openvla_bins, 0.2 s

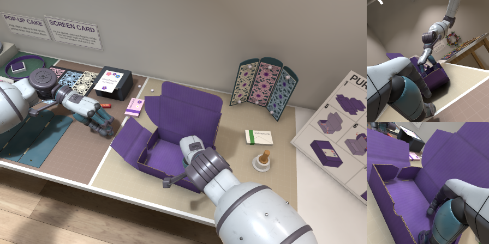R 24 136 819, 3 54 84, -16 -83 53, 25, tips 21 27 153, 22 89 155, 9 54 93. L -262 32 862, 51 69 51, -78 11 62, 6, tips 22 -38 153, 24 -74 154, 8 -54 93. Base. Camera 745, 3 -63 -77

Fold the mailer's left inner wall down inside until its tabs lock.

128 128 128 128 128 128 53 128 128 128 128 128 128 128 128 128 133 129 126 128 128 128 17 127 135 130 127 118 131 128 128 130 128 128 128
